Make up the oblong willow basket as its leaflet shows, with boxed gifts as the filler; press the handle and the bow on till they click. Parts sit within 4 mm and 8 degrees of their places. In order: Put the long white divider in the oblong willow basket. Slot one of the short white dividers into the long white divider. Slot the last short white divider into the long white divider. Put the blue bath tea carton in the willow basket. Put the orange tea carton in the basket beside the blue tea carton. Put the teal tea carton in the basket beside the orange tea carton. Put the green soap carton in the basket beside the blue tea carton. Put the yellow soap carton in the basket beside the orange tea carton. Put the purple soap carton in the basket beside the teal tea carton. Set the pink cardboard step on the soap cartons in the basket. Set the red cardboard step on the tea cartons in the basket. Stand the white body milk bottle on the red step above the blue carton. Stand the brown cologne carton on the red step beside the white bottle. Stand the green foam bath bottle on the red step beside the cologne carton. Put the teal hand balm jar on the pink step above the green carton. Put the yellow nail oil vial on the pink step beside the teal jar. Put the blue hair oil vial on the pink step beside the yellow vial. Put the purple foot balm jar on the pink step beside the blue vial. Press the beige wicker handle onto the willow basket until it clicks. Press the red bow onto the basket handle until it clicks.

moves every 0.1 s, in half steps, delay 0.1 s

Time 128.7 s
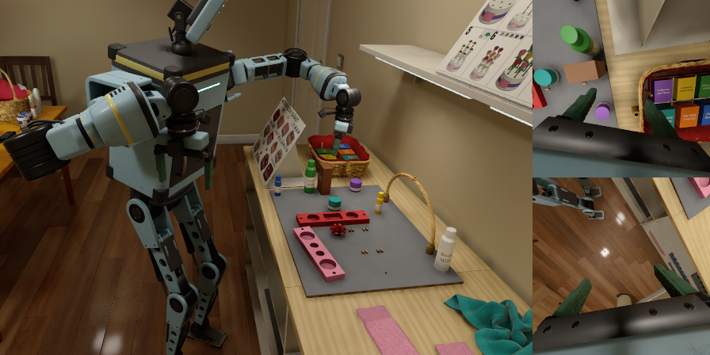C526 R458609464500600500596500473110e389579437 L575647615489599503524499597083e535572673

L467498379495532490500e527488436
L465506379495532490500e527494428
L465512377493534489500e526498420
L465518377493534489500e522504415
L465524379491532489500e516510413
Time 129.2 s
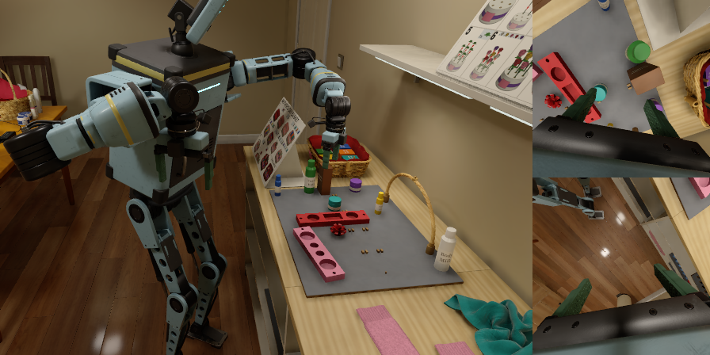C526 R458609464500600500596500473110e389579437 L566647582499600501553500585083e542569653

L465532381491532489500e513516411
L467540383491532491500e509522408
L467544383491532491500e505530406
L467540383491532491500e497530408
L465542383488532493500e491534407
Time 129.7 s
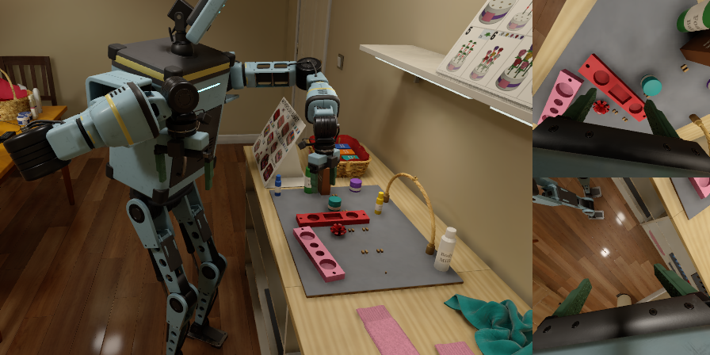C526 R458609464500600500596500473110e389579437 L558656553507600493574500567083e545574628

L465542383488532493500e483538408
L467542383488532493500e477542408
L467540383488530493500e471544410
L468542391488528495500e466546417
L476538416490522497500
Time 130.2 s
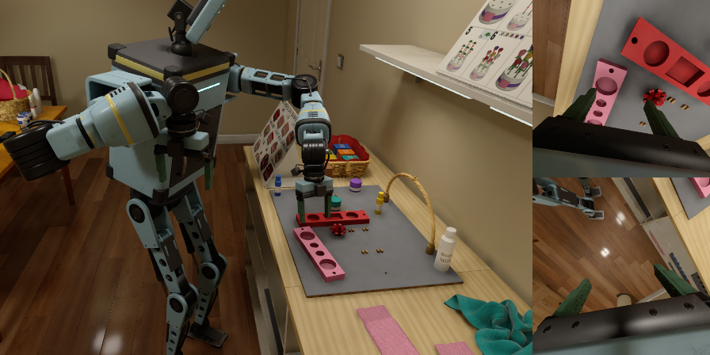C526 R458609464500600500596500473110e389579437 L547668518509598480592500540083e540585603

L486532447494514498500
L496520478496506498500
L500506494
hold
hold
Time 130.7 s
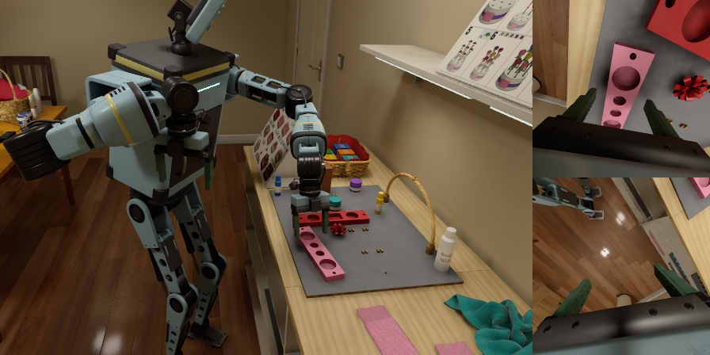C526 R458609464500600500596500473110e389579437 L544674508508597476595500532083e534592593

hold
L502518502
L504532504500502500485
L502538502
L502532500
L500522500
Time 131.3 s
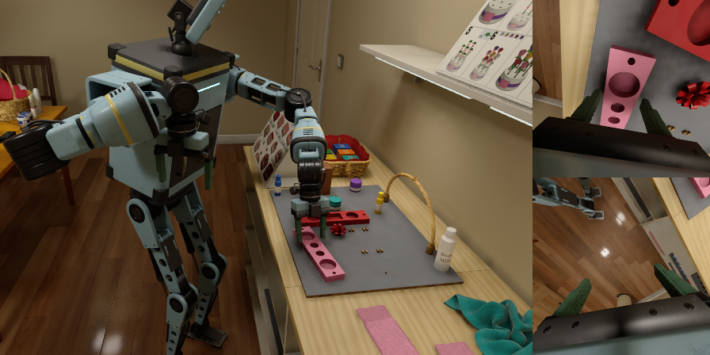C526 R458609464500600500596500473110e389579437 L545679508508597475595500531068e534596592

hold
hold
L500500502500498500484
hold
L500500500
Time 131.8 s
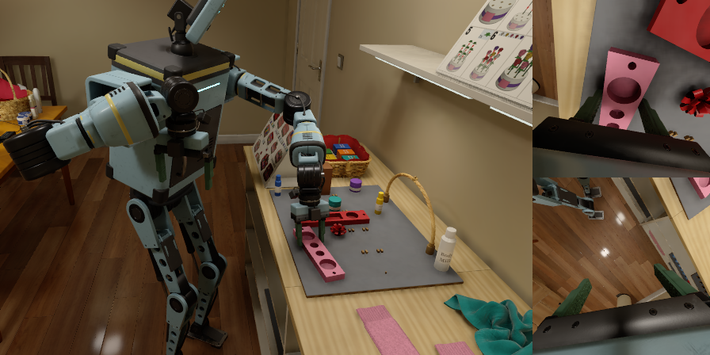C526 R458609464500600500596500473110e389579437 L544682508508597475595500531058e533598592

hold
hold
L500500500500500500495
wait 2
L500478500
L500454502e512464507
L505438514500492500500
L508440533500482500500
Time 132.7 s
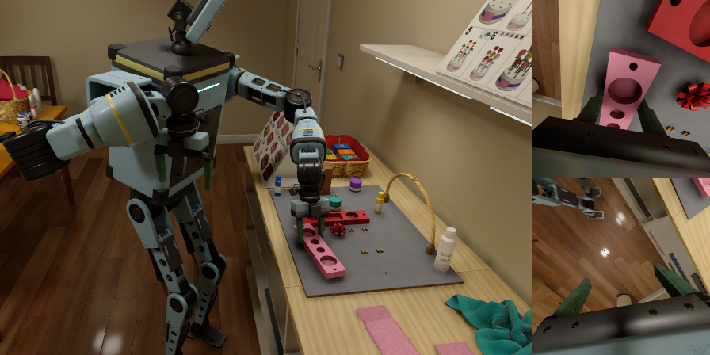C526 R458609464500600500596500473110e389579437 L545677509508597475595500532057e534594593

L518448561500466500500
L528456588502450500500
L532460609502438502500e530448584
L533458617500434502500e525448590
L533456619500434500500e519454594
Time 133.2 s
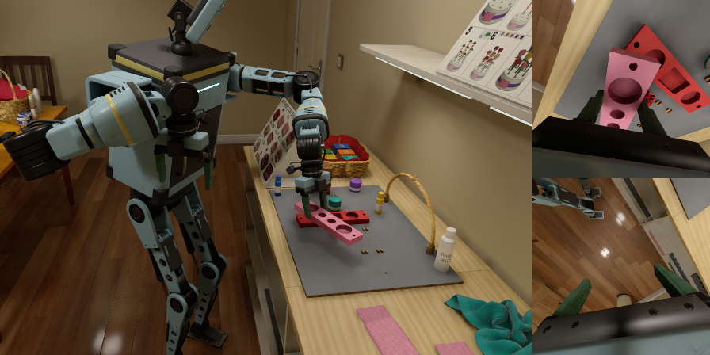C526 R458609464500600500596500473110e389579437 L550663527517597480577500564057e542581609

L533458621502432500500e511462593
L533456621502432500500e505464591
L533456621502432500500e499468592
L531458623502432500500e493474592
L531454621500432500500e487474591
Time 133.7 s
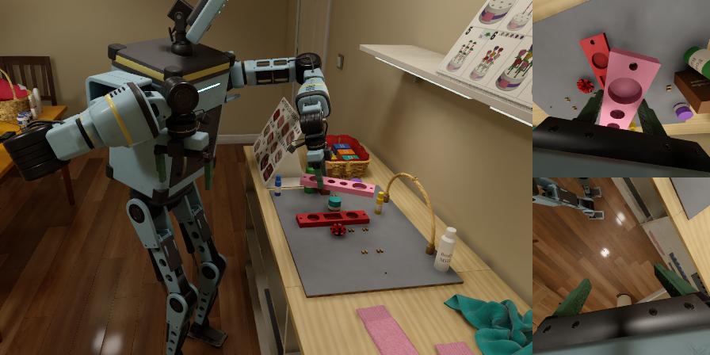C526 R458610464500600500596500473110e389579437 L558651559525597493525500597057e545570634

L531460623502430502500e481478591
L531468623502430500500e478486587
L531476625502430500500e474494586
L531494629502428500500e474508582
L531498629502428500500e470512580
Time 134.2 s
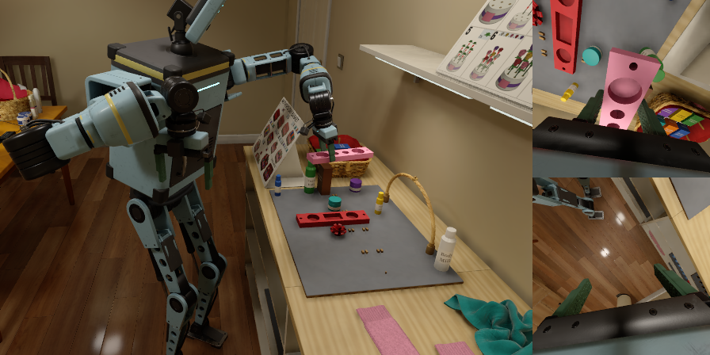C526 R458609464500600500596500473110e389579437 L566642592524597510461500592057e539566659

L529502626502428500500e466514576
L529512626500428500500e465516568
L529524622500430500500
L527532620502432500500
L525536618502432498500
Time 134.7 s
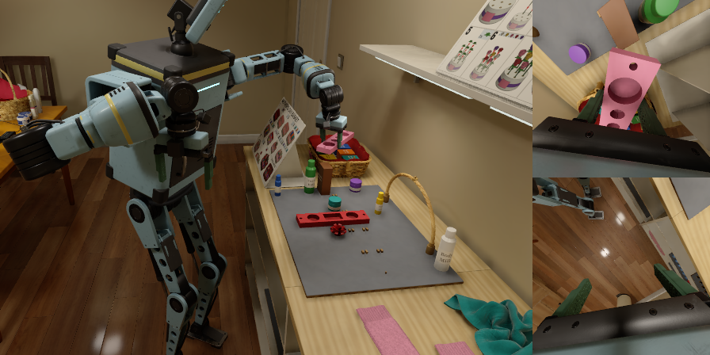C526 R458609464500600500596500473110e389579437 L574644627512597522412500548057e531570678

L524536612502436498500
L523536600500442500500
L517542573500458500500
L511550547502474498500
L505556520502488498500
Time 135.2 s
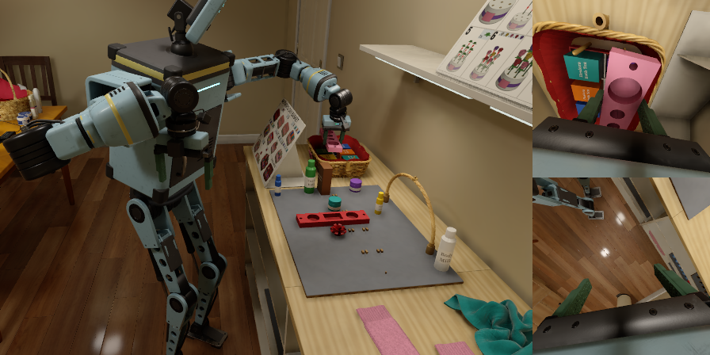C526 R458609464500600500596500473110e389579437 L580653653499597525400499497057e525577687

L502554506500496500500
L500532500
hold
L500500498
hold
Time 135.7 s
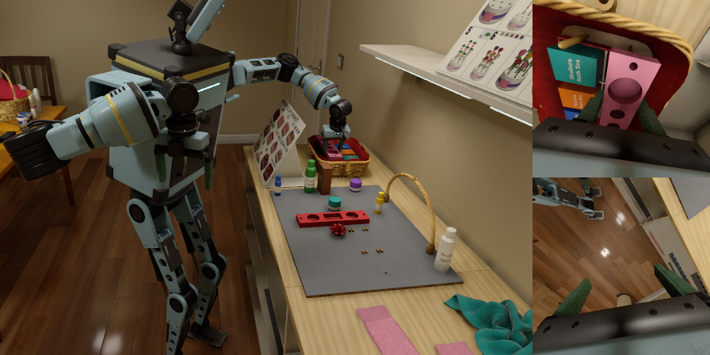C526 R458609464500600500596500473110e389579437 L580665657497597526401500488057e526580685

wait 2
L500504500
L502508498
L502514498
L500518500
L500518500
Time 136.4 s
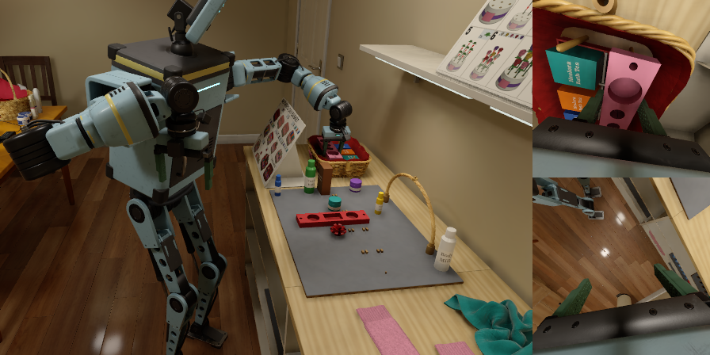C526 R458609464500600500596500473110e389579437 L581666657497597526401500489057e527581684

L500512500
L500506500
hold
hold
hold
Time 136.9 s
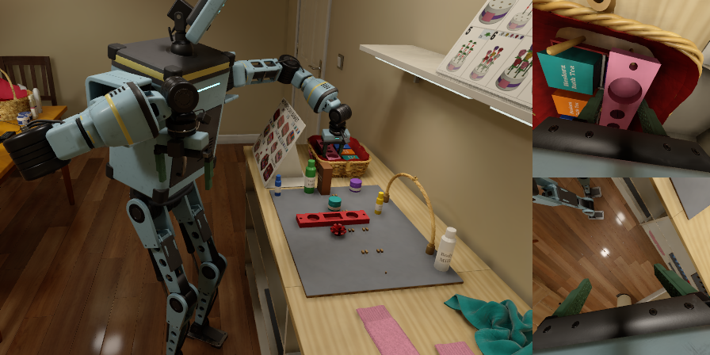C526 R458609464500600500596500473110e389579437 L581670657497597526401500488057e528582684

L500508500
L500516500
L500518500
L500516500
hold
hold
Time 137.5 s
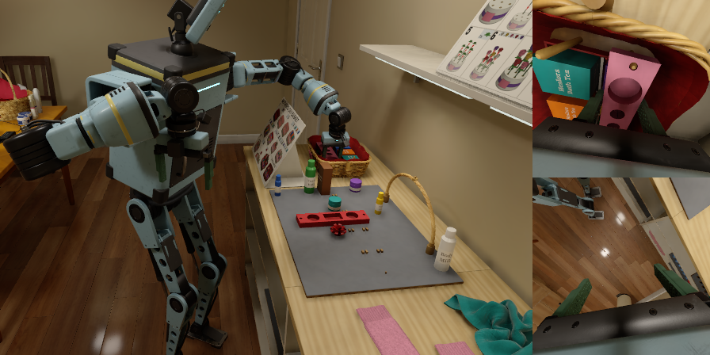C526 R458609464500600500596500473110e389579437 L581673657497597526401500488057e528583683

L500502500
hold
hold
L500502500500498500514
L500502500500498500510
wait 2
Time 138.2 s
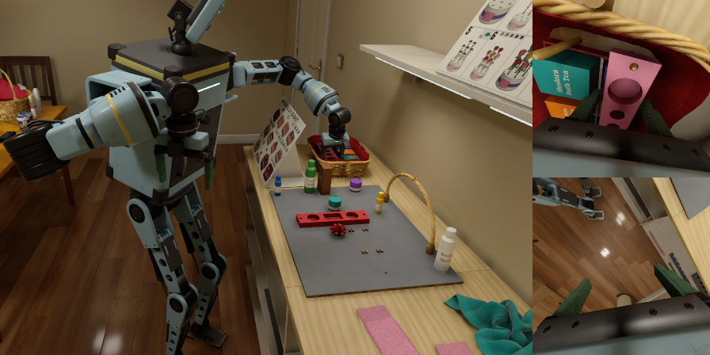C526 R458609464500600500596500473110e389579437 L581673657497597526401500488070e528583683

hold
hold
L500480500
L500458500
L500440500
L500434498500502500500
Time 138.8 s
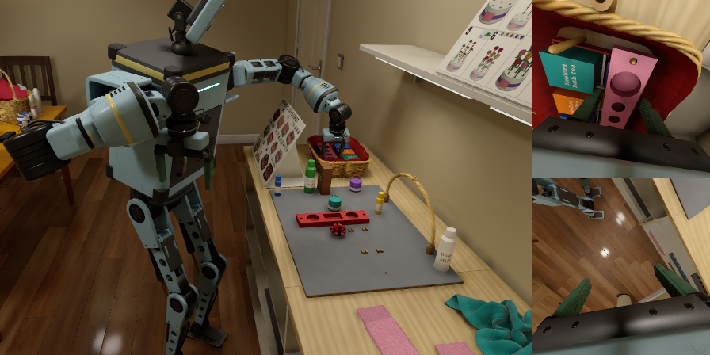C526 R458609464500600500596500473110e389579437 L581667657497597526401500488067e527582684

L497436486500506500500
L494444467498512500517e498478502
L487456437496524502500
L481468408494536502500
L476476388494542502500
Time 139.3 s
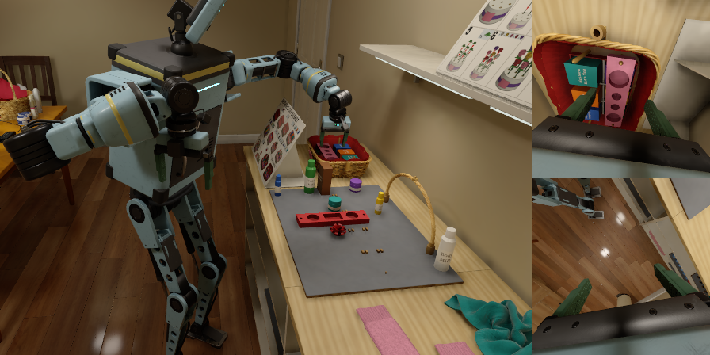C526 R458609464500600500596500473110e389579437 L578653647500597524400500502084e526577686

L475476382492546501500e529482460
L475474380492546501500e532480452
L475474380492546503500e534482442
L473476380492546505500e533484440
L471478380494546506500e533484432
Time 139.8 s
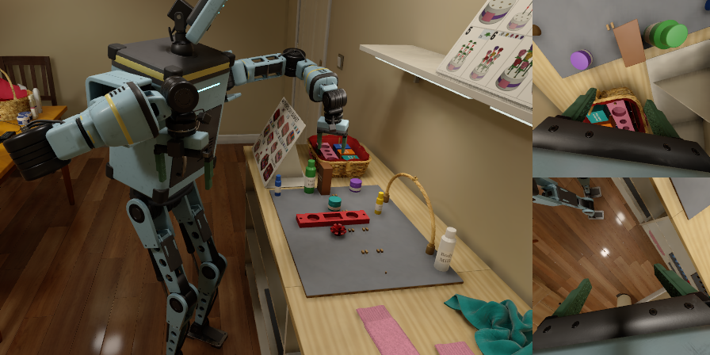C526 R458609464500600500596500473110e389579437 L572646615507599515410500543084e534573674

L471486380494546506500e532486426
L471494378492546505500
L473508382494544506500
L474524390496542506500
L476546396494540506500e518522415
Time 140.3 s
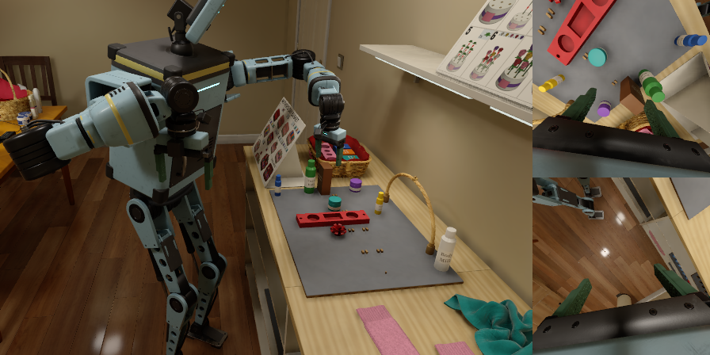C526 R458609464500600500596500473110e389579437 L564645582507600507436499577084e542571653

L475564402494538506500e514532413
L475574404496538506500e511542411
L477576406498538506500e503550408
L479572408498536506500e495550409
L480568412496532504500
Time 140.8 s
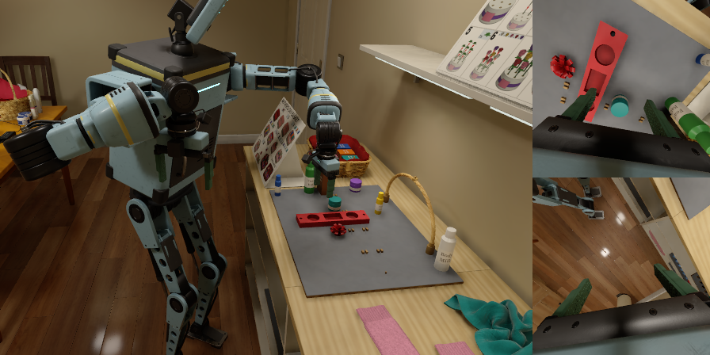C526 R458609464500600500596500473110e389579437 L558662556502600502468499595084e545580629

L483560437498524504500
L491544461498516502500
L497524484
hold
hold
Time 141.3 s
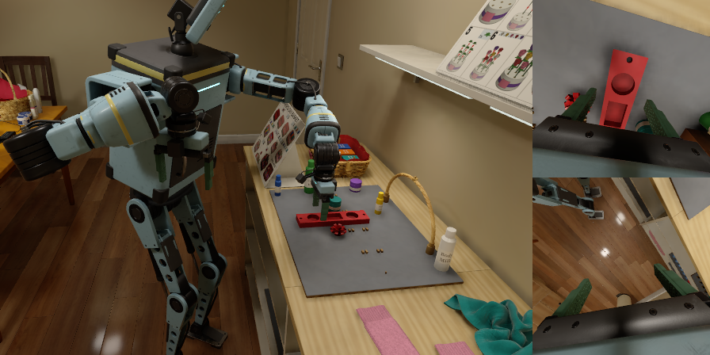C526 R458609464500600500596500473110e389579437 L555674543500600500483500599084e543591613

hold
hold
L502508498500502500500
L500518498
L500522498
L500522500500500500485
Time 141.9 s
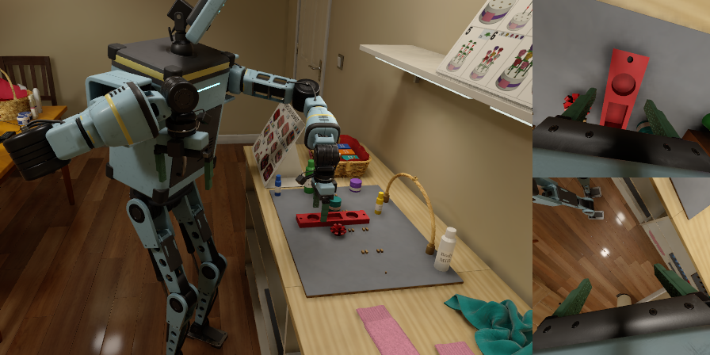C526 R458609464500600500596500473110e389579437 L555676543500600500484500599084e542592613

L500526500
L500530500
L500518498
L498506500
hold
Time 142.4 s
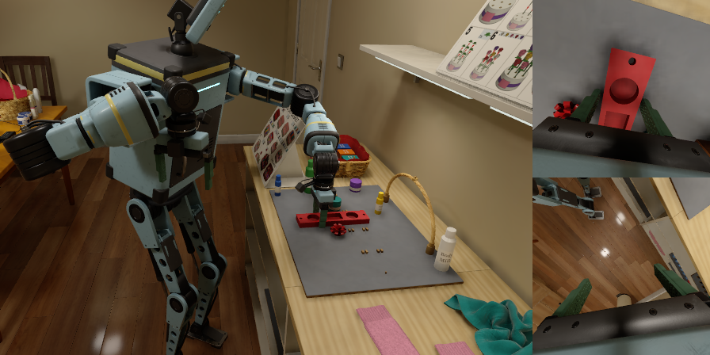C526 R458609464500600500596500473110e389579437 L555682543500600500484500599069e541596612

L500500500500500500483
hold
L500500500
hold
hold
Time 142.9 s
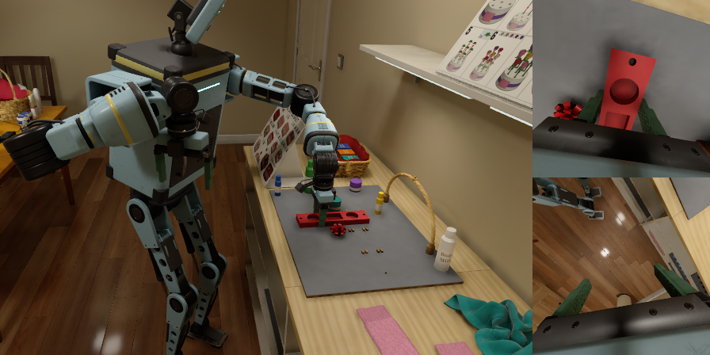C526 R458609464500600500596500473110e389579437 L555682543500600500484500599057e541596612

hold
L502478500e504480502
L502452502
L505426510500496500500
L508414523500490500500
L521418548500482500500
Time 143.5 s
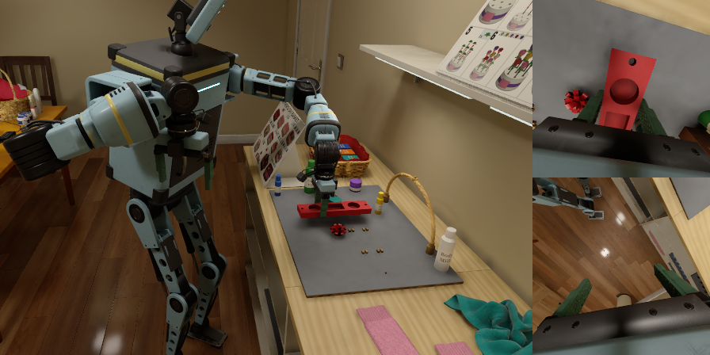C526 R458609464500600500596500473110e389579437 L556671545500600500482500598057e543590614

L529430572502472500500e512452575
L536440589502466500500e508456585
L539442595500464500500e501460590
L541444597500464500500e495466592
L541452601502464502500e489476589
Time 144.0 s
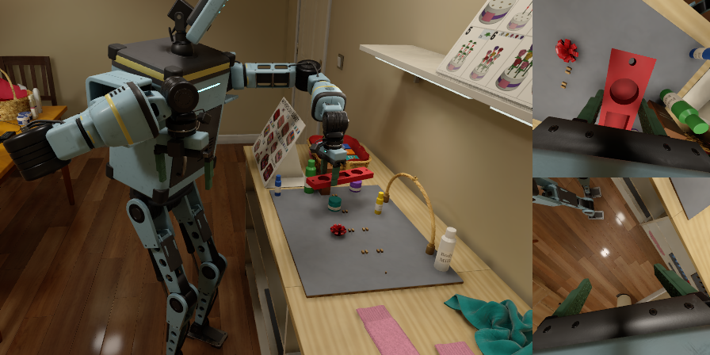C526 R458609464500600500596500473110e389579437 L564652566501600500455501589057e545577635

L542472605502460502500e486488587
L546488608500458500500e480494585
L544500612500458500500e478500581
L546498612500458498500
L544502612502458500500
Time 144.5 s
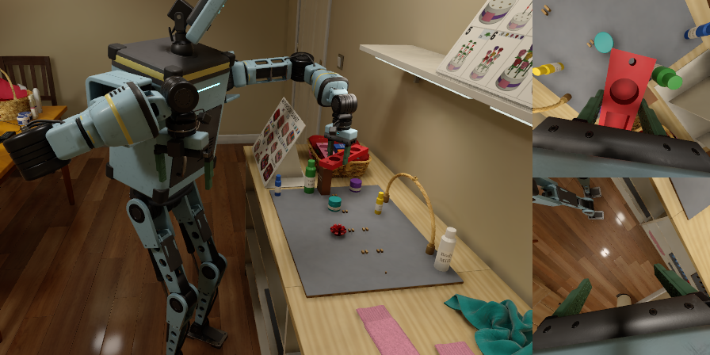C526 R458609464500600500596500473110e389579437 L576647595500600500425500566057e541574659

L546496612502458500500
L546500612502458500500e472502552
L546504610500458498500e475502546
L546510610500458498500e477506540
L544522610502460500500e482514531
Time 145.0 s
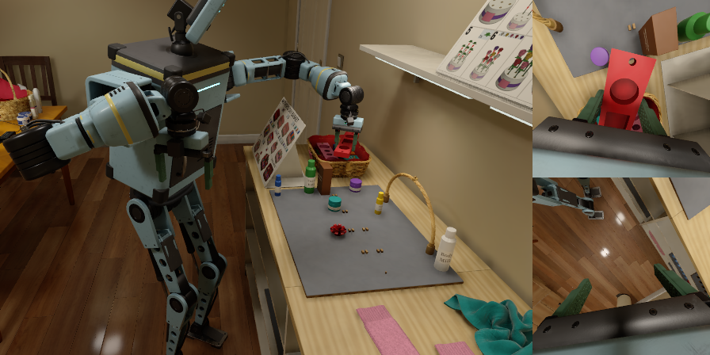C526 R458609464500600500596500473110e389579437 L588648625500600500405500532057e533575675

L546520610500458500500e484514523
L544522608500460500500e489512515
L539526597502464498500
L532530581502470498500
L522532552500480498500
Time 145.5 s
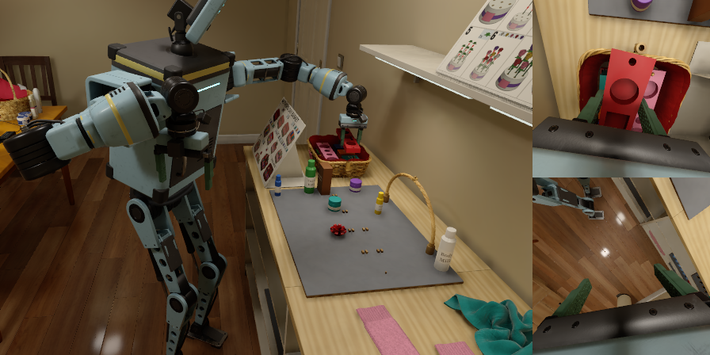C526 R458609464500600500596500473110e389579437 L599654654500600500400500496057e530579681

L510534525500490500500
L503524508
hold
hold
hold
hold
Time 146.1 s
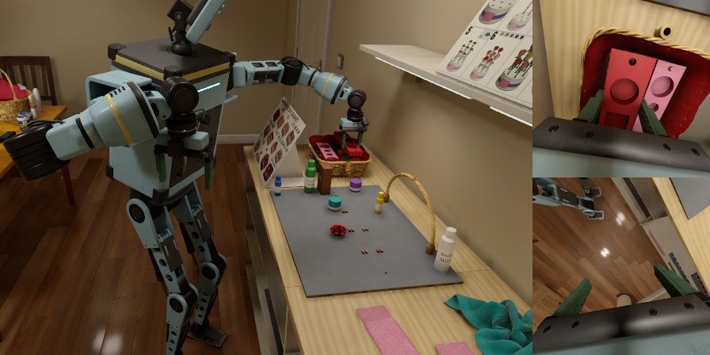C526 R458609464500600500596500473110e389579437 L601660659500600500401500489057e531582680

L500502498
L500506498
L500512500
L500518500
L500518500
L500512500
